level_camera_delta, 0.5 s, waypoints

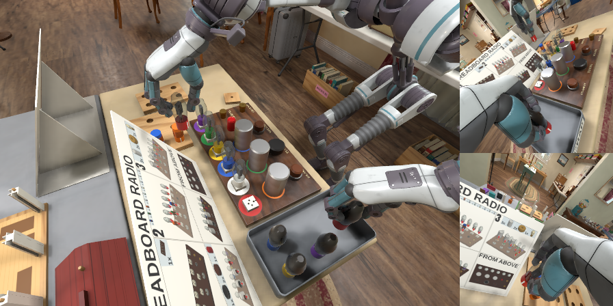R -116 334 409, 0 100 1, -98 0 -19, 30, tips 22 32 153, 31 83 154, 6 82 154. L 257 429 197, 1 100 0, 98 -1 -19, 30, tips 22 -32 153, 30 -83 154, 6 -82 154. Camera 562, 1 78 63, 100 -1 0

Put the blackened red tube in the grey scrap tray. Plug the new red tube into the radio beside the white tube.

R589495424500449499485t502521494i499486496m500492497 L533544489500500500485t501484496i500510497m500507498
